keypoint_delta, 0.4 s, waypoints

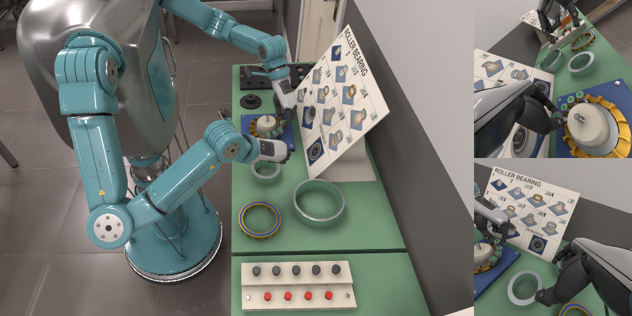R 59 662 584, 0 91 42, 100 0 1, 42, tips 15 7 124, 15 86 125, 7 44 74. L 119 722 795, -1 100 0, -49 -1 87, 4, tips 16 -34 124, 15 -60 126, 7 -45 63. Base. Camera 1637, -3 75 67, 100 4 0

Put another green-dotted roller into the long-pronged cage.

R500500500505500500496500500t500500500i500500500m500500499 L500512500502501496498501504t502475490i505526489m500500500
